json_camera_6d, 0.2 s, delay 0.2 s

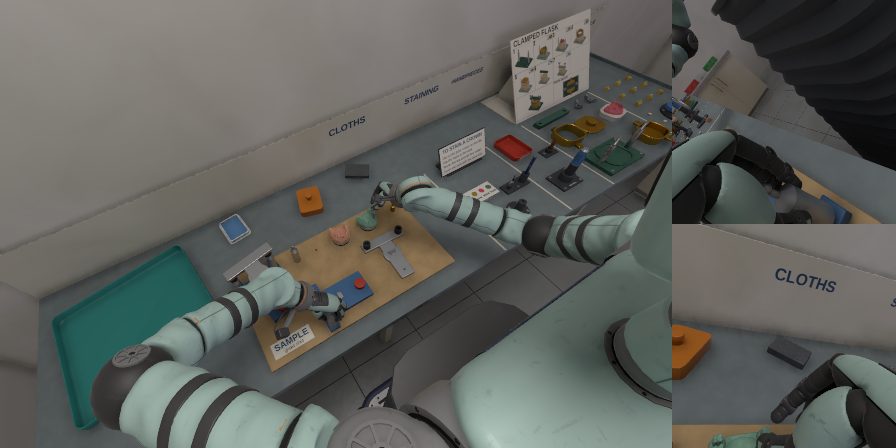R 110 -58 929, -40 53 74, 1 -81 59, 5, tips 13 27 104, 13 52 105, 6 37 62. L -13 227 772, 8 59 80, -98 18 -3, 15, tips 13 -25 104, 20 -54 105, 5 -53 105. Base. Camera 827, -8 -59 -80
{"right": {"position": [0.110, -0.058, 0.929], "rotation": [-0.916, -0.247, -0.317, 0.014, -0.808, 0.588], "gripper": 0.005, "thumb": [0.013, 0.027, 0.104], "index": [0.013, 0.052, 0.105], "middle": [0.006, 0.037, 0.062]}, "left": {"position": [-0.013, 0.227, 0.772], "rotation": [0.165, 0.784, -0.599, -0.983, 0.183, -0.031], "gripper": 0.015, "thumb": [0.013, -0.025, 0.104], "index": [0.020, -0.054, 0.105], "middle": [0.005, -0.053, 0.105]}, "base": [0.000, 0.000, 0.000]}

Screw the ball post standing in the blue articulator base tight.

{"right": {"position": [0.110, -0.058, 0.929], "rotation": [-0.916, -0.247, -0.317, 0.014, -0.809, 0.588], "gripper": 0.005, "thumb": [0.012, 0.027, 0.104], "index": [0.013, 0.052, 0.106], "middle": [0.006, 0.037, 0.062]}, "left": {"position": [-0.012, 0.227, 0.772], "rotation": [-0.621, 0.661, -0.422, -0.780, -0.462, 0.423], "gripper": 0.000, "thumb": [0.014, -0.036, 0.101], "index": [0.019, -0.047, 0.104], "middle": [0.005, -0.049, 0.103]}, "base": [0.000, 0.000, 0.000]}
